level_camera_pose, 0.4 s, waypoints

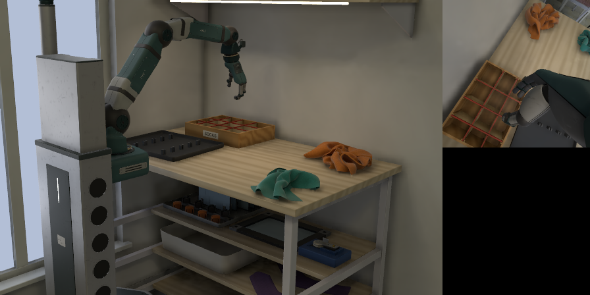R 55 365 2370, -23 76 61, 53 62 -58, 50, tips 15 14 124, 21 79 125, 4 79 125. Base. Camera 587, 0 25 97, 100 -1 0
R514591843477576561553562442050t500500500i500500500m500500500 B500500500

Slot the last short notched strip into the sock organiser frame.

R513590842477577560553562442051i500501500
